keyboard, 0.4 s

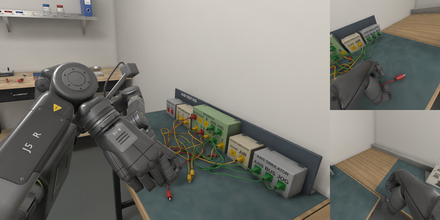R -4 260 335, 36 88 31, 65 0 -76, 13, tips 17 27 106, 17 67 107, 6 43 74, -10 41 66, -22 39 59. L 15 494 621, 3 93 -37, -99 0 -10, 13, tips 17 -27 106, 18 -67 107, 6 -43 75, -10 -40 66, -22 -39 60. Base. Camera 531, 1 35 94, 100 -2 0

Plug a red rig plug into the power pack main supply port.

R> x1 L> d10 f29 s44 x1
